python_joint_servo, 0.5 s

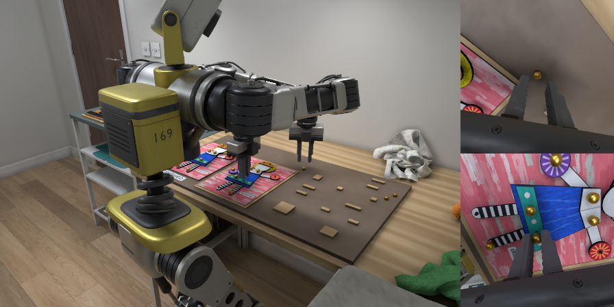R joints 86 10 -107 116 79 -76 13, 278 18 57, 0 0 -100, 100 8 0, 12. L joints 86 -5 -105 54 95 -76 94, 502 -56 59, 0 0 -100, 57 -82 0, 24. Torso joints 391. Base. Camera -427 -668 555, 63 67 -40, 72 -70 -3
right.servo_j([1.506, 0.166, -1.865, 2.019, 1.376, -1.326, 0.233])
right.gripper.move(0.012)
left.servo_j([1.494, -0.093, -1.829, 0.949, 1.655, -1.322, 1.647])
left.gripper.move(0.024)
torso.move(0.391)
base.move(0.000, 0.000, 0.000)

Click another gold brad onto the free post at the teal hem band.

right.servo_j([1.498, 0.165, -1.873, 2.014, 1.367, -1.321, 0.232])
right.gripper.move(0.000)
left.servo_j([1.487, -0.095, -1.831, 0.944, 1.651, -1.317, 1.645])
